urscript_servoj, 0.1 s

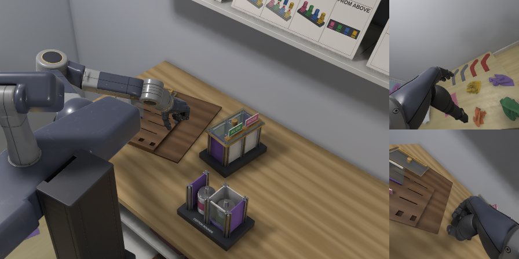R joints 36 96 100 115 -58 -60 -67, 71 -613 163, 0 1 -100, -10 -99 -1, 12, tips 15 28 124, 15 66 125, 6 44 74, -9 40 66, -21 39 60. L joints -58 79 38 77 -59 -98 0, 545 -42 338, 0 0 -100, -100 0 0, 96, tips 15 12 123, 21 -106 124, 4 -106 125, -13 -107 122, -28 -104 102. Torso joints 578. Base. Camera -668 465 1292, 39 -64 -66, -85 -53 1
servoj([0.6355, 1.6710, 1.7402, 1.9996, -1.0036, -1.0525, -1.1643]) # right
rq_move(223) # right
set_thumb([0.015, 0.028, 0.124]) # right
set_index([0.015, 0.066, 0.125]) # right
set_middle([0.006, 0.044, 0.074]) # right
set_ring([-0.009, 0.040, 0.066]) # right
set_little([-0.021, 0.039, 0.060]) # right
servoj([-1.0128, 1.3823, 0.6666, 1.3380, -1.0319, -1.7112, -0.0053]) # left
rq_move(0) # left
set_thumb([0.015, 0.012, 0.123]) # left
set_index([0.021, -0.106, 0.124]) # left
set_middle([0.004, -0.106, 0.125]) # left
set_ring([-0.013, -0.107, 0.122]) # left
set_little([-0.028, -0.104, 0.102]) # left
set_torso([0.578])
set_base([0.000, 0.000, 0.0000])

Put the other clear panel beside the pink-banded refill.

servoj([0.5362, 1.6566, 1.7604, 1.8815, -1.0791, -0.9651, -0.9877]) # right
set_middle([0.006, 0.044, 0.075]) # right
set_little([-0.021, 0.039, 0.059]) # right
servoj([-1.0156, 1.3724, 0.6700, 1.3441, -1.0281, -1.7065, -0.0043]) # left
set_torso([0.581])
set_base([0.000, 0.000, 0.0003])
